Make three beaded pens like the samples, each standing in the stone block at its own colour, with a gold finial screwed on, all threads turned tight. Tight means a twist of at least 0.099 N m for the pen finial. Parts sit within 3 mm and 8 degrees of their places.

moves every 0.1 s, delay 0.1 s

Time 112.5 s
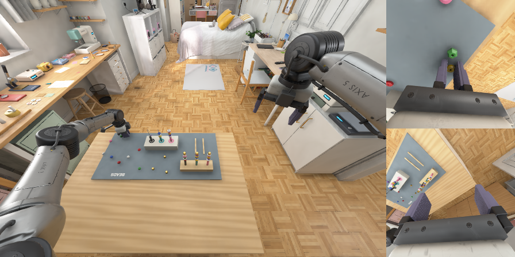C549 R564575328500600500585500447094e580543250 L387674388500600500473500596017e383593314

L521462494500493500500
L529461491500493500500
L535463489500493500500
L538465488499492500500e494484497
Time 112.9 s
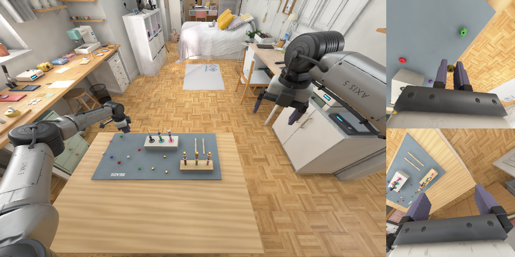C549 R564575328500600500585500447094e580543250 L397658385500600501463499593017e376585310

L540468488499492500500
L541470488499492500500
L543473487499492499500
L545474486500493499500
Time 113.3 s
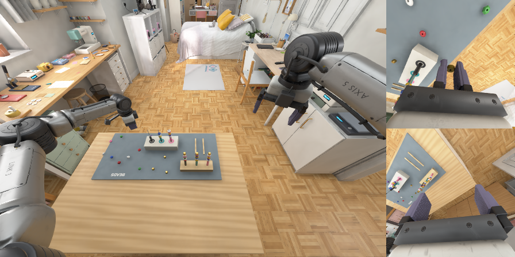C549 R564575328500600500585500447094e581543250 L414645380499600500452499588017e376581310

L545476486500493500500
L546479486500492500500
L547483486499492500500e516494512
L546488486499493500500
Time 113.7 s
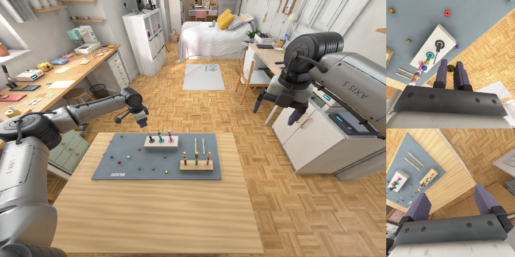C549 R564575328500600500585500447094e580543250 L434635374500600501442499582017e381579314

L542495488500493500500
L529503491500495499500
L516508495500497499500
L506508498
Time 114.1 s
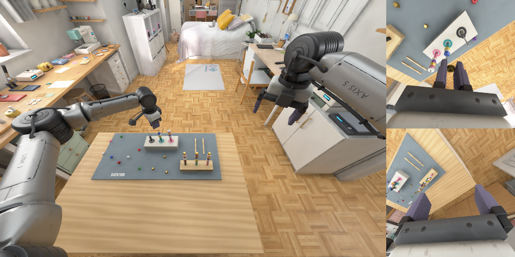C549 R564575328500600500585500447094e580543250 L450634369500600500435500576017e387579318

L502505499
L500502500
hold
hold
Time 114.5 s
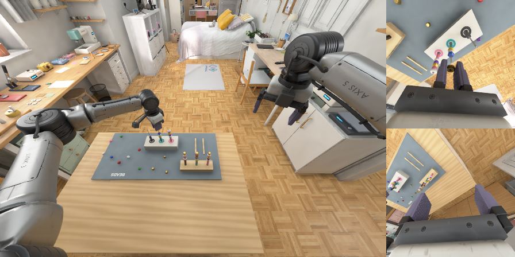C549 R564575328500600500585500447094e580543250 L451635369500600500435500576017e387580318

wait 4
L500504500
L500509500
L500512500
L500514500
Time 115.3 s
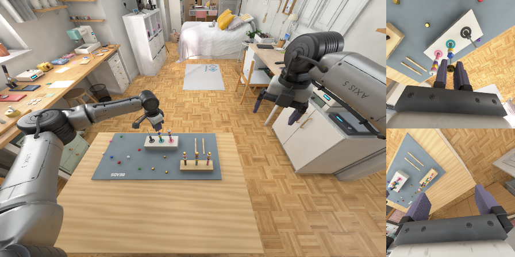C549 R564575328500600500585500447094e581543250 L451638369500600500435500576017e387581318

L500518500
L500520500500499500511
L499513500
L500504500500500500500
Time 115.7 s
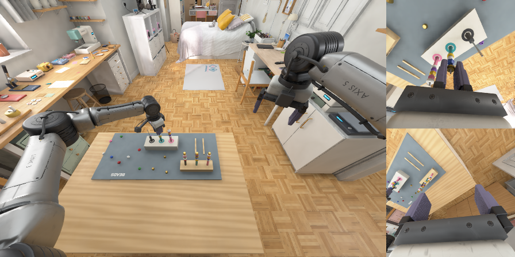C549 R564575328500600500585500447094e580543250 L451646369500600500434500575017e388583319

hold
hold
hold
hold
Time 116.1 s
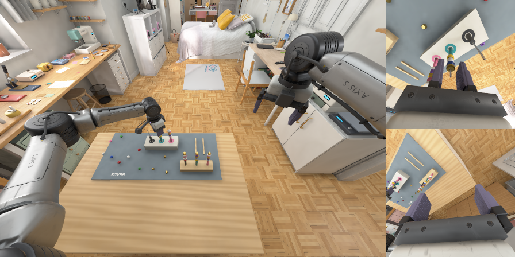C549 R564575328500600500585500447094e580543250 L451646369500600500434500575028e388583319

hold
L500490500
L499479500
L496472504500495500500
L491471509500490500500e498488500
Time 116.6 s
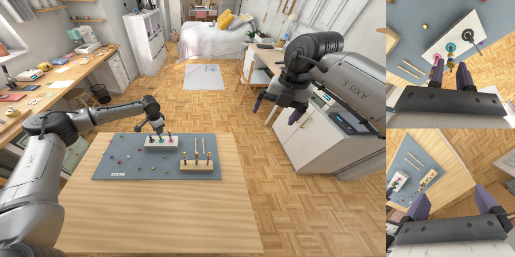C549 R564575328500600500585500447094e580543250 L450640369500600500434500575028e387581318

L482482516500486500500
L475495523500484500497
L472510524500482500500
L474521523500482500500
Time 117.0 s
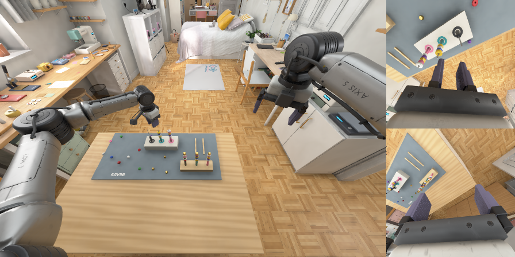C549 R564575328500600500585500447094e580543250 L442634377500600500419500559028e386580318

L478530520500482501500
L483536517500483501500
L487542513501488500500
L489546510501494500500e511514505
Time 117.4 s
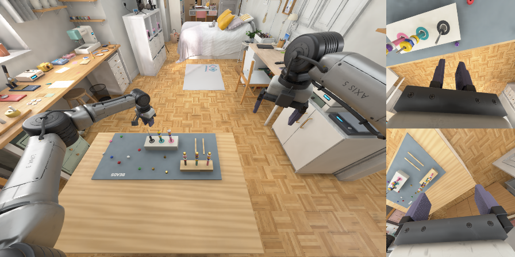C549 R564575328500600500585500447094e581543250 L433648385500600499407500536025e389585319

L492547506
L495543504
L498534502
L500522501
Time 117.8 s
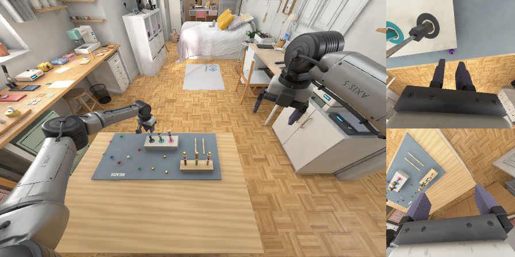C549 R564575328500600500585500447094e580543250 L430667388500600500406500533025e394592321

L500510500
L500503500
L500500500
hold
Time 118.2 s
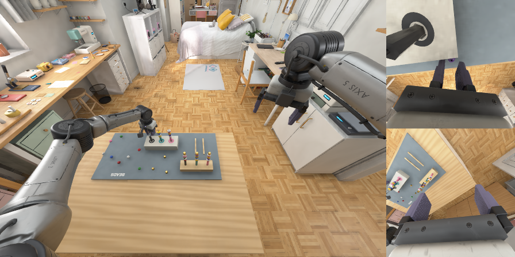C549 R563575328500600500585500447094e580543250 L430671388500600500406500533025e395593321

hold
L500505500
L500511500
L500514500
